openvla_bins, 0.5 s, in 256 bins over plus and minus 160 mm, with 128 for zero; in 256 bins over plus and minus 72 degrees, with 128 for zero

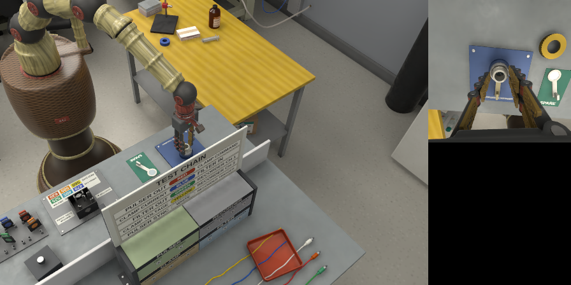R -112 9 1524, -5 63 78, -69 54 -48, 41. Base. Camera 1261, 4 -63 -78

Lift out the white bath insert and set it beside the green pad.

128 129 129 128 128 128 45 128 128 128
